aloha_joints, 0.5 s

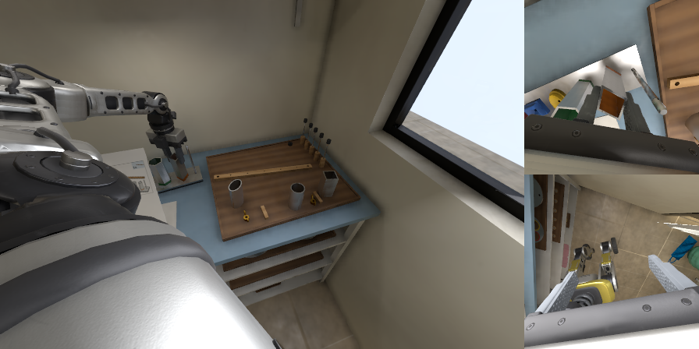R joints -4 131 43 130 -37 86 -124, 249 -205 406, 0 0 -100, 0 -100 0, 110. L joints 48 95 -74 71 -77 67 4, 278 655 104, -1 -1 -100, 50 -87 0, 35. Torso joints 461. Base. Head 43 44. Camera 100 56 539, 53 49 -69, 68 -73 0
[0.844, 1.655, -1.299, 1.232, -1.350, 1.174, 0.063, 0.32, -0.067, 2.287, 0.748, 2.275, -0.643, 1.500, -2.161, 1.00, 0.461, 0.000, 0.000, 0.000, 0.751, 0.760]

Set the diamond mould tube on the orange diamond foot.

[0.842, 1.654, -1.300, 1.232, -1.350, 1.170, 0.063, 0.45, -0.067, 2.287, 0.748, 2.275, -0.643, 1.500, -2.161, 1.00, 0.461, 0.000, 0.000, 0.000, 0.750, 0.760]
